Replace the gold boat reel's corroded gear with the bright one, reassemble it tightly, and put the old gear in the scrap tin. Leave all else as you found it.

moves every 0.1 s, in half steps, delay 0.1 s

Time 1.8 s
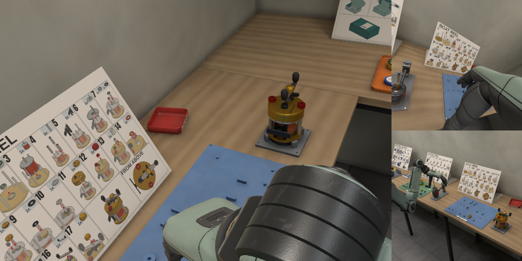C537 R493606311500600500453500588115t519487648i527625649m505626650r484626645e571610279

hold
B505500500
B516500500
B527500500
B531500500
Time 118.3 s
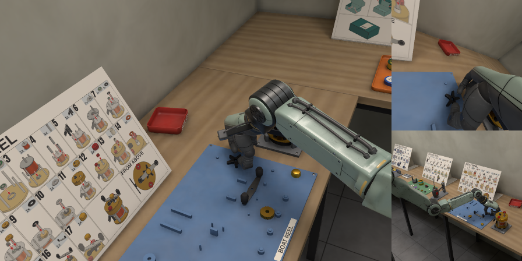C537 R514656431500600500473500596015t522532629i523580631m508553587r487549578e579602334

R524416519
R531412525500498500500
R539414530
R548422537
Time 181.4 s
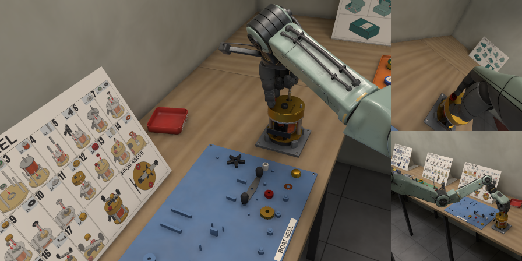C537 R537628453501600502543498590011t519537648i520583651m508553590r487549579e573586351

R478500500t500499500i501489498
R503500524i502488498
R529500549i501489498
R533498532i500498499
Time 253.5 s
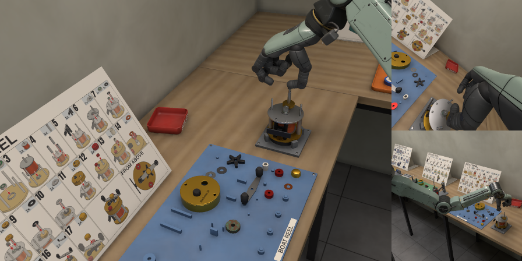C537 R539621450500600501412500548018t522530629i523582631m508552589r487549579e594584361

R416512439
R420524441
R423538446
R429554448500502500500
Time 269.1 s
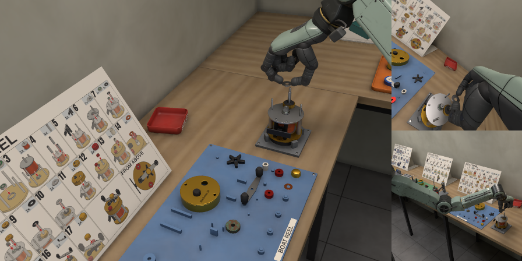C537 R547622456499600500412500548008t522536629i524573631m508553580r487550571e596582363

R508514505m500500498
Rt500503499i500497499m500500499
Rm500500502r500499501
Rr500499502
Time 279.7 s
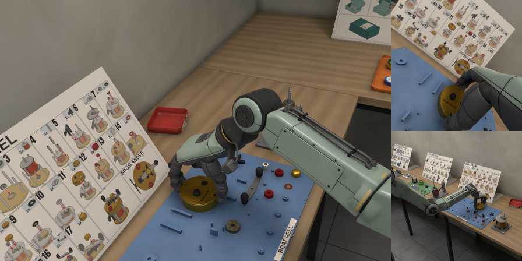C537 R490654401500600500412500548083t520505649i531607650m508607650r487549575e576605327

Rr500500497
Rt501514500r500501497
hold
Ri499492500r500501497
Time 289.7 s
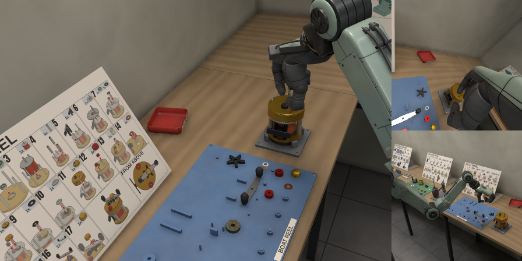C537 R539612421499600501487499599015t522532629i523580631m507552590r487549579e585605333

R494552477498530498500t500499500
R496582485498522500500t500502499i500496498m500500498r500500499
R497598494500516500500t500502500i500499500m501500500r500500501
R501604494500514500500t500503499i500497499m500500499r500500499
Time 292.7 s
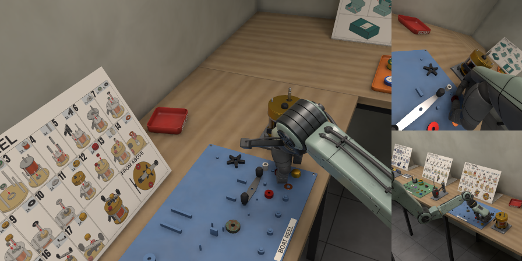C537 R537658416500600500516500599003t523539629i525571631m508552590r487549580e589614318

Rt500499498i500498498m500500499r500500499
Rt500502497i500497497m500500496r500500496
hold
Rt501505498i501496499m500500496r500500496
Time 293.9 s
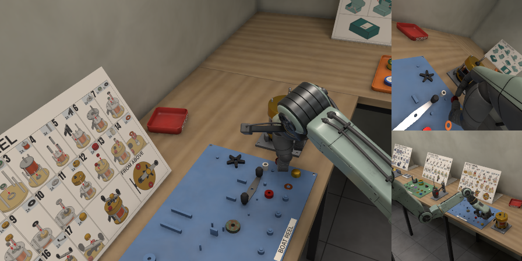C537 R538648418500600501516499599004t522538629i525570631m508553578r487550570e588613320

R501406548
R502416561
R502428575498498500500
R503446585
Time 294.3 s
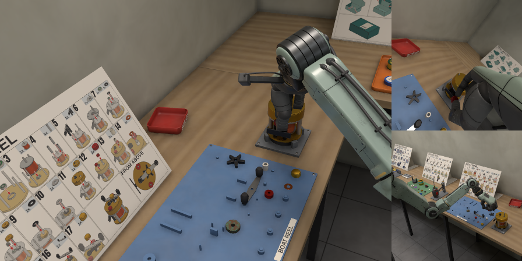C537 R538628430500600500515500599004t522538629i525570631m508553578r487551570e583606331

R504462597
R502486595
R503510583
R502528557
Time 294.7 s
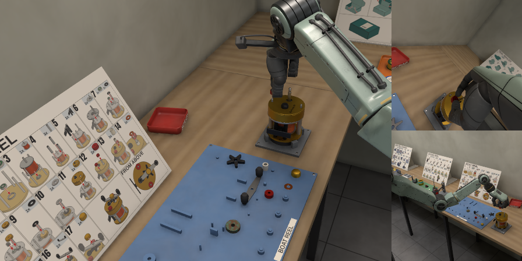C537 R538622451500600499515501599004t522538629i525570631m508553578r487551570e579592348

R499534524504498500500
R500528504
R500516498
hold
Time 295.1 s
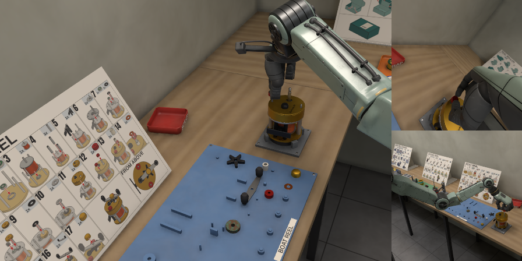C537 R539628456500600500514500599004t522538629i525570631m508553578r487551570e579588352

hold
hold
hold
R500504498
R500508500
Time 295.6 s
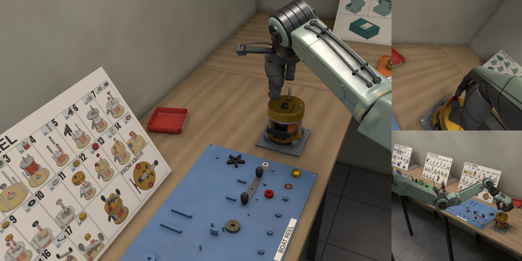C537 R539629456500600500514500599004t522538629i525570631m508553578r487551570e579589351

R500510500
R500510500
hold
hold
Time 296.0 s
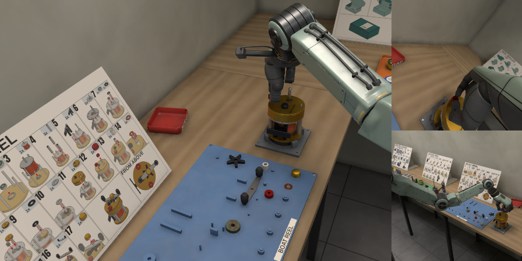C537 R539631456500600500514500599004t522538629i525570631m508553578r487551570e579589351

hold
R500504500
R500506500
hold
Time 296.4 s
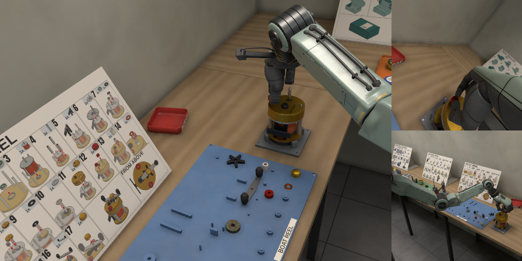C537 R539631456500600500514500599004t522538629i525570631m508553578r487551570e579589351

hold
Rt500502500i500498499
Rt500499500i500499500
Ri500501500
hold
Rt500498500i500502500
Rt500497500i499506500m500499504r500499503
Rt500495500i499507500m500500507r500499506
Rt500497500i499506499m500500507r500499507
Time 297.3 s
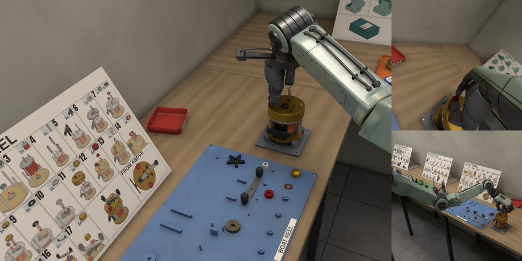C537 R539632456500600500514500599009t522535629i524574631m508553580r487550571e579589351

Rt500499500m500500506r500499506
Rt500501500m500500504r500499504
R500490500m500500503
R500468500t500501500m500500502
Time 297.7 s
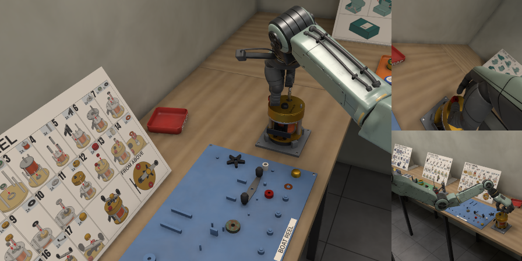C537 R539631456500600500514500599013t522534629i523579630m508553588r487548579e579589351

R498458484500502500500r500500501
R493466453
R486482424500504500500
R482492404
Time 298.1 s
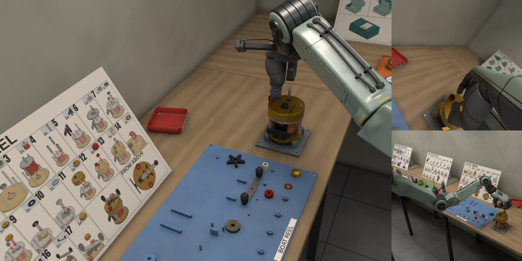C537 R538624449500600501515499599012t522534629i523579630m508552589r487548580e579591348

R481504395498504498500
R481514393498506498500
R481526397498506500500
R482542402496506500500
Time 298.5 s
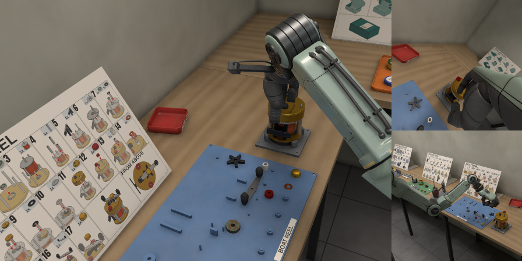C537 R534625426500600502519498598012t522534629i523579630m508552589r487548580e579603334

R483558410
R487572418498504498500
R487578430498504500500
R490580443498504500500
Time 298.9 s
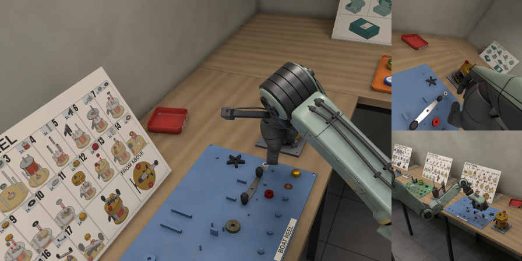C537 R531636409500600501522499598012t522534629i523579630m508552589r487548580e582611319

R492570461
R496552479
R499532492
hold
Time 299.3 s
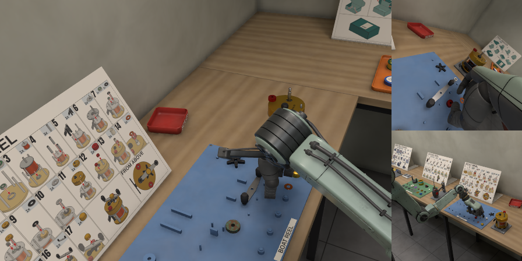C537 R529652400500600500524500597012t522534629i523579630m508552589r487548580e586615312

hold
hold
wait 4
R500514500
R500526500
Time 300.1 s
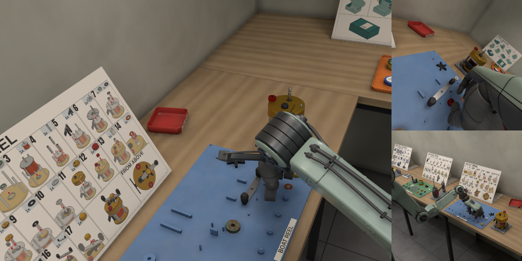C537 R529653399500600500524500597012t522534629i523579630m508552589r487548580e587616311

R502526500500502500500
R500520500
R500510500
hold
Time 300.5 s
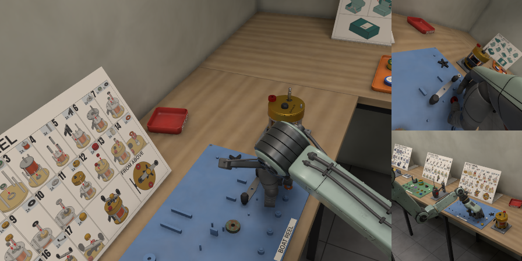C537 R529658400500600500525500597012t522534629i523579630m508552589r487548580e587616311

R500500500
hold
Rt500501500i500499500
Rt500504500i500495500
hold
Ri501495500
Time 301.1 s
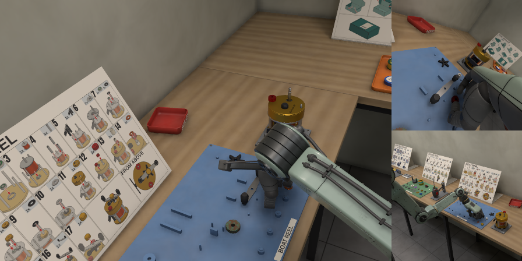C537 R529659400500600500525500597010t522536629i523577630m508552589r487548580e587616311

Rt500502500i501495500
Ri501495500
Rt500502500i500495500
Rt500498499i500499499
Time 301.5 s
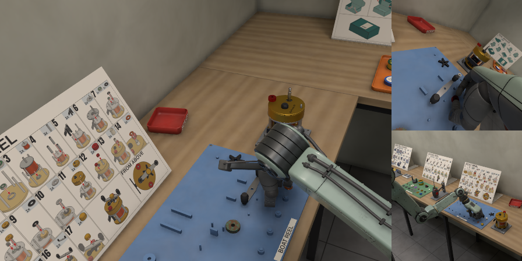C537 R529659400500600500525500597004t522539629i524571631m508552589r487548580e587616311

Rt500501498i500498498m500500498r500500498
Rt500502498m500500496r500500496
Rt500504499i500497499
Rm500500496r500500496
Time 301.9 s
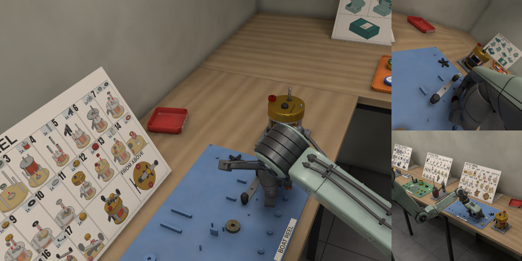C537 R529659400500600500525500597004t522538628i524570630m508553587r487548578e587616311

Rm500500496r500500497
Rt501504499i501496499m500500496r500500497
Rm500500496r500500497
R500496502
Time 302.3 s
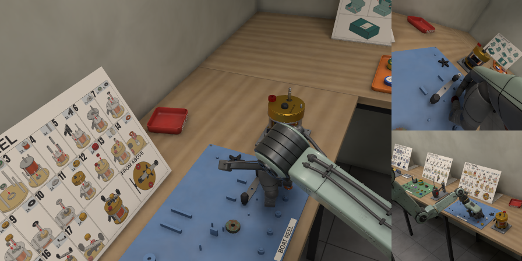C537 R529659400500600500525500597004t522538629i524570631m508553582r487548573e587616311

R502474504m500501497r500501498
R505450509500498500500
R512426519
R518412534500498500500t500504498r499502499
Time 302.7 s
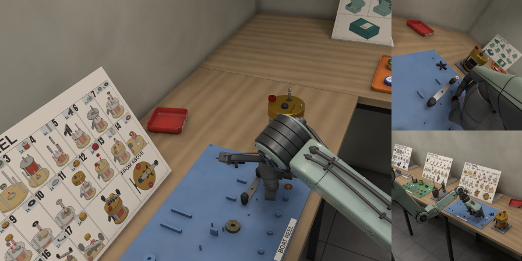C537 R529653401500600500524500597004t523538629i525570631m508553578r487549571e587616312

R523408545500496500500
R529412551498496500500
R534422562498496500500
R539436572500496500500
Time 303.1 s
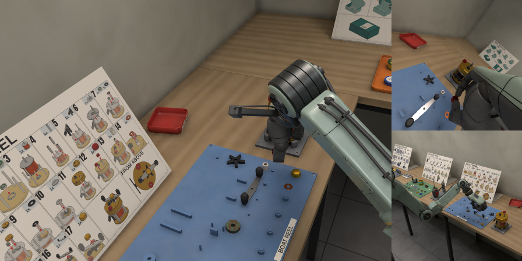C537 R535633410500600500522500598004t523538629i525570631m508554578r486551570e584612320

R546454581500496498500
R549470588500494500500
R551484592502494500500
R551496590502496500500
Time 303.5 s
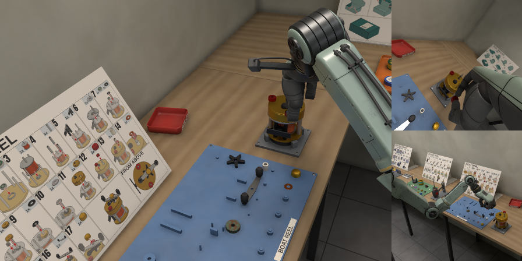C537 R544622428500600499518501598004t523538629i525570631m508554578r486551570e584605333

R544510581502496500500
R535524566
R520532536502498500500
R505534511
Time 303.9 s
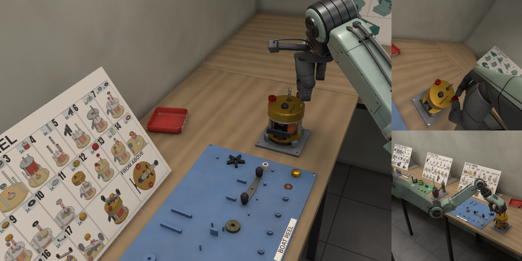C537 R554624446500600499515501599004t523538629i525570631m508554578r486551570e588599344

R500522498
hold
R498500500
hold
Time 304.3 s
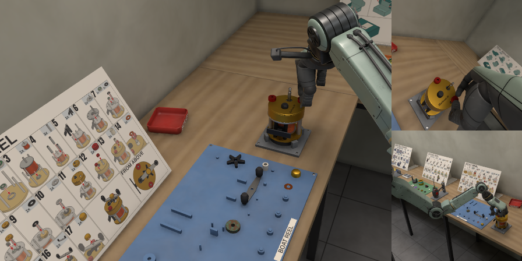C537 R555628447500600500514500599004t523538629i525570631m508554578r486551570e589600343

R500502500
R500506500
R500508500
R500510500
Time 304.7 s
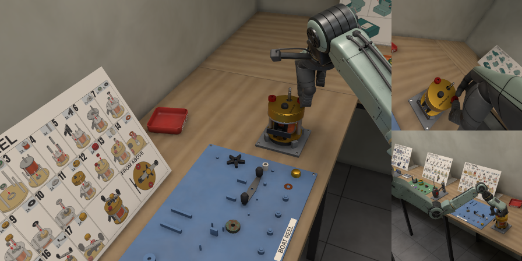C537 R555629447500600500514500599004t523538629i525570631m508554578r486551570e589600343

R500510500
hold
hold
hold
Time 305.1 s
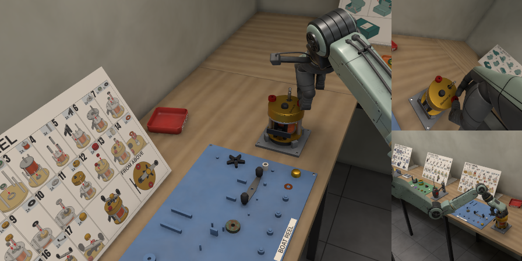C537 R555631447500600500514500599004t522538629i525570631m508554578r486551570e589601342

R500504500
R500506500
R500504500
R500502500
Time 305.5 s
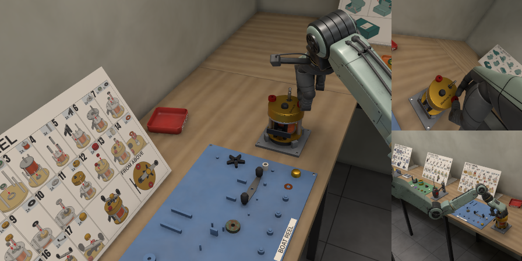C537 R555632447500600500514500599004t522538629i525570631m508554578r486551570e589601342

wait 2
Rt500502499i500498499
Rt500500501i500499500
Rt500499500i500501500
hold
Rt500498500i500502500
Rt500498500i500502500
Rt500496500i499505500m500500501
Rt500498500i499505500m500499505r500498505
